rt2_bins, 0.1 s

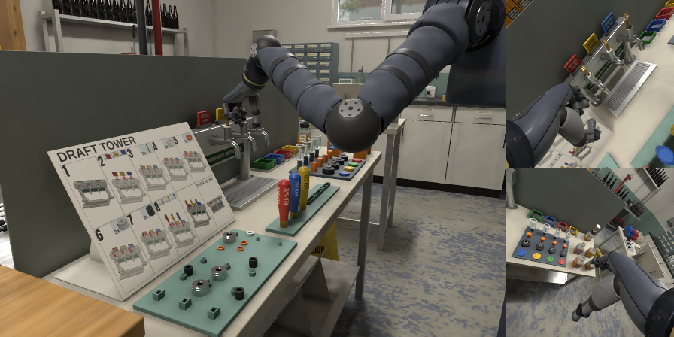R 419 -379 1226, 0 0 -100, 100 0 0, 96, tips 15 -12 123, 21 106 124, 4 106 125, -13 107 122, -28 104 102. L 492 416 1070, 1 -5 -100, -100 0 -1, 14, tips 17 -26 107, 17 -68 108, 7 -43 74, -10 -40 66, -21 -39 60. Base. Camera -282 1059 1233, 73 -63 -26, -65 -76 0

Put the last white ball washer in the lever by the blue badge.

0 128 128 128 128 128 128 0 128 128 128 128 128 128 128 128 128 128 128 128 128 128 128 116 137 116 128 130 117 217 128 128 128 128 128 128 128 128 128 128 128 128 128 128 128 128 128 128
